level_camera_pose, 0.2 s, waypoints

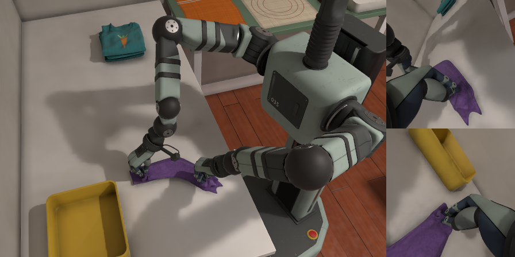R -167 978 635, 0 100 0, -91 0 -41, 0, tips 13 33 105, 19 42 106, 4 42 106, -11 38 103. L 41 976 620, -1 100 0, 82 1 -57, 0, tips 11 -41 102, 17 -34 102, 3 -41 106, -11 -39 102. Base. Camera 1001, 0 76 64, 100 0 0
R458744409500600500409500459000t500500500i500500500m500500500r500500500 L510744405499600500582501443000t500500500i500500500m500500500r500500500 B500500500

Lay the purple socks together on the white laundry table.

R458745409501600500408501460001t506540473i495474485m500487492 L510745405t508469477i496519487m502516490
